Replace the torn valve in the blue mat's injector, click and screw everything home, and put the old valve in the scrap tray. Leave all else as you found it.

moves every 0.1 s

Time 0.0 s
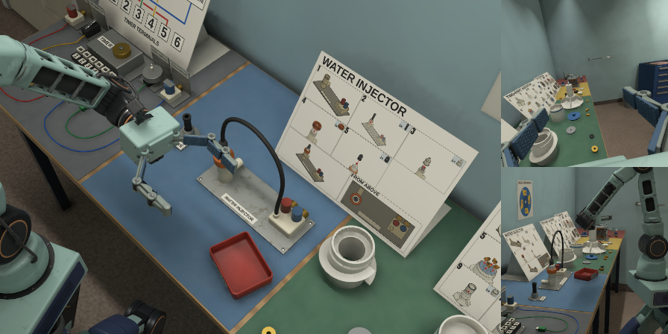C554 R482702385568507427428486432138e393634392

hold
B496503500
B484510500
B471518500
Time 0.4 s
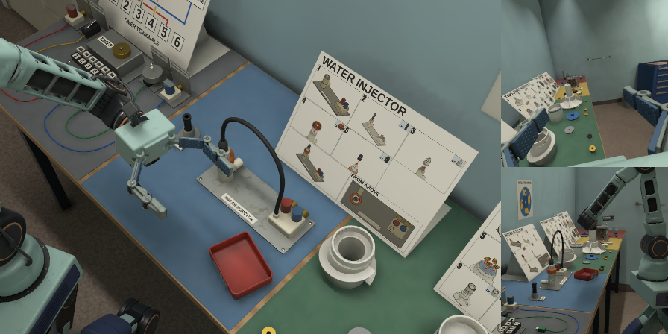C554 R478702382568507427428486432138e390634390

B461524500
B460525500
B465521500
B478514500
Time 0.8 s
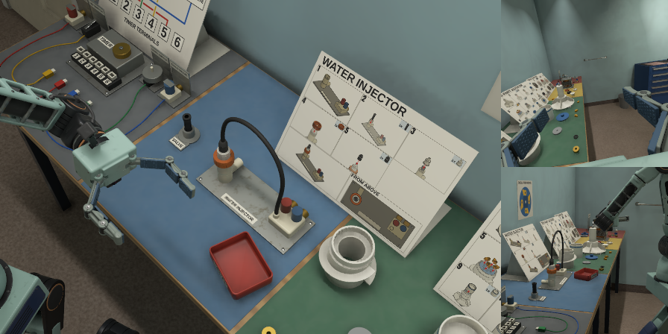C554 R463702370568507427428486432138e375633378

hold
hold
hold
hold
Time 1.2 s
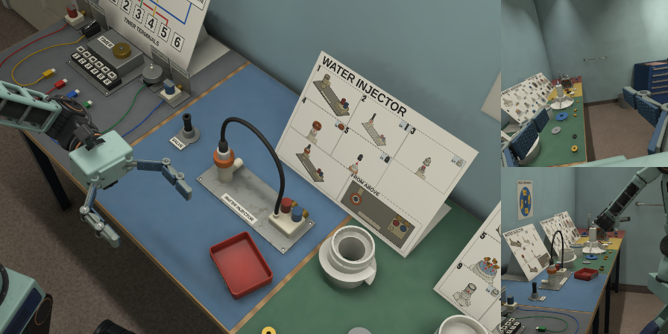C554 R462702370568507427428486432138e373633377

hold
hold
R503509509510499500490
R505518519521497499478
R506523525528497499500
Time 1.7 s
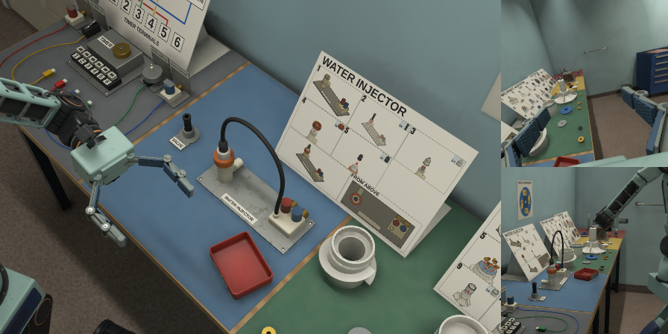C554 R464706374570517430430497429129e372633376

R507525527531498499475
R507525528532500500500
R506523529532500501485
R506522529533501501500
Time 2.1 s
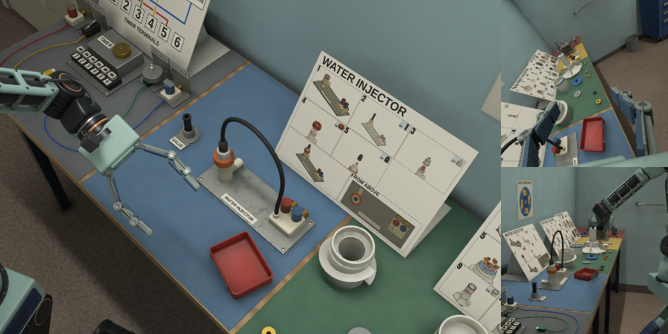C554 R466716386570546446430530435098e370632371

R505521528533503501482
R505520529533504501500
R505519529533504501482
R504518527531505502500
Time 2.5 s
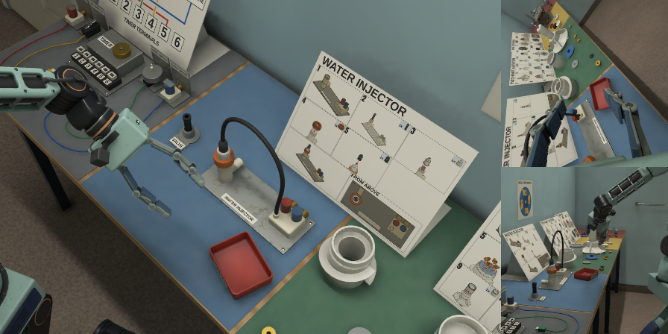C554 R468724398568566467427553457079e369632366

R503517528532507503483
R504515528532508503500
R504515527531508503482
R503515527531509503500
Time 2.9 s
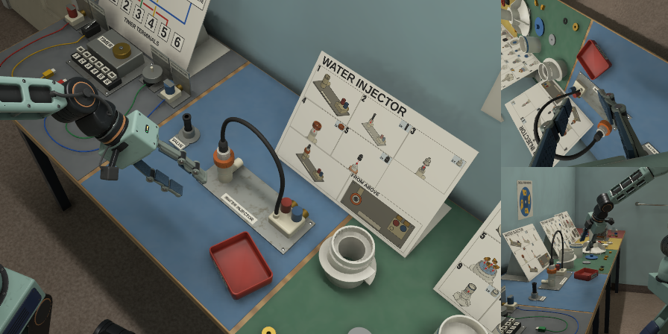C554 R470732411562578498422562498052e369632365

R503515526531510504500
R503514526531511504500
R502514526530511504500
R502515525529511504500
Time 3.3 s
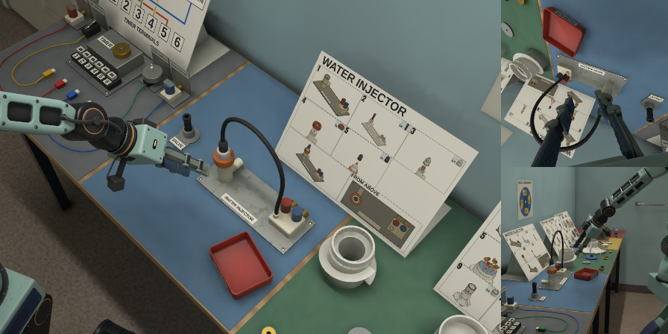C554 R472737422560577521421552533045e371632367

R501516525530512504500
R500517526530513505500
R499517526529512506500
R499517525527510506500
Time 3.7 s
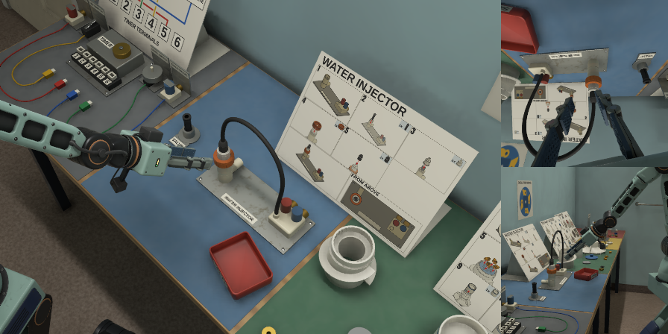C554 R472743433560567543428524564045e377634375

R499515522524508505500e519509529
R499509513514504503500
R498504505504501501500
hold
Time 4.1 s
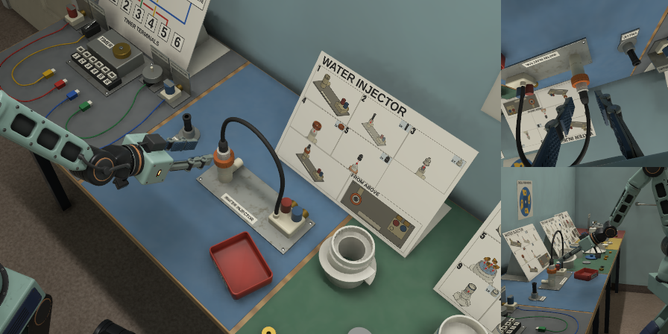C554 R472748441561557554434500575045e382636384

hold
R506504504504500496500
R513506507508500491500
R516508509509500489500
